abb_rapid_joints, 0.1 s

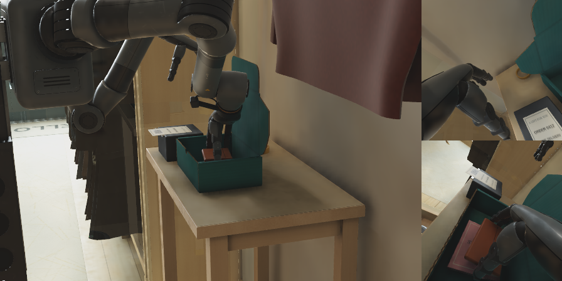R joints 83 70 -108 127 85 -19 -4, 439 -69 62, -8 5 -100, 28 96 2, 96, tips 17 -12 122, 29 102 125, 6 103 125, -18 102 121. L joints 15 6 -12 138 -1 -115 17, 468 191 223, 0 0 -100, -100 0 0, 96, tips 17 13 122, 29 -106 123, 6 -107 125, -18 -107 121. Torso joints 656. Base. Camera -123 -1494 511, 35 90 -26, 93 -37 -3
T_ROB_R: MoveAbsJ [83.1,70.1,-107.8,127.2,85.3,-19.3,-3.5], vmax, fine, tool0;
T_ROB_R: g_MoveTo 96.0;
T_ROB_R: Set_thumb [16.9,-12.0,122.1];
T_ROB_R: Set_index [28.7,102.2,124.8];
T_ROB_R: Set_middle [5.6,103.5,124.5];
T_ROB_R: Set_ring [-17.5,102.0,121.4];
T_ROB_L: MoveAbsJ [14.7,6.2,-12.2,138.4,-1.4,-115.2,16.9], vmax, fine, tool0;
T_ROB_L: g_MoveTo 96.0;
T_ROB_L: Set_thumb [16.9,12.7,121.9];
T_ROB_L: Set_index [29.1,-106.0,123.5];
T_ROB_L: Set_middle [5.6,-106.9,124.6];
T_ROB_L: Set_ring [-18.0,-107.0,121.0];
Set_torso [656.2];
Set_base [0.0,0.0,0.0];

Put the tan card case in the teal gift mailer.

T_ROB_R: MoveAbsJ [80.7,68.6,-108.5,125.7,81.2,-17.7,-1.9], vmax, fine, tool0;
T_ROB_R: g_MoveTo 83.3;
T_ROB_R: Set_thumb [16.9,-1.1,125.5];
T_ROB_R: Set_index [27.7,93.5,127.5];
T_ROB_R: Set_middle [5.6,103.2,124.5];
T_ROB_R: Set_ring [-17.6,99.7,121.9];
T_ROB_L: MoveAbsJ [14.6,6.2,-12.3,138.4,-1.4,-115.2,16.9], vmax, fine, tool0;
